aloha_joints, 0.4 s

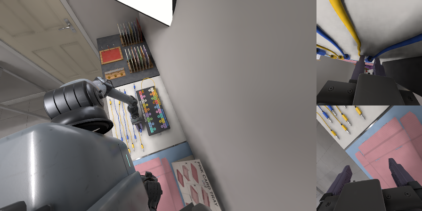R joints -48 14 -32 132 -20 -90 -1, 39 -54 228, -22 17 -96, 78 -57 -28, 94. L joints -5 47 -56 62 -42 31 154, 111 266 18, -8 -79 -61, 99 -10 0, 24. Torso joints 706. Head 64 68. Camera 185 51 994, 16 34 -93, 90 -44 0
[-0.082, 0.818, -0.975, 1.084, -0.738, 0.535, 2.685, 0.25, -0.839, 0.245, -0.564, 2.302, -0.354, -1.568, -0.018, 1.00, 0.706, 1.117, 1.187]

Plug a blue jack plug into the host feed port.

[-0.087, 0.819, -0.970, 1.092, -0.731, 0.523, 2.687, 0.00, -0.840, 0.244, -0.563, 2.303, -0.354, -1.568, -0.019, 1.00, 0.706, 1.116, 1.187]
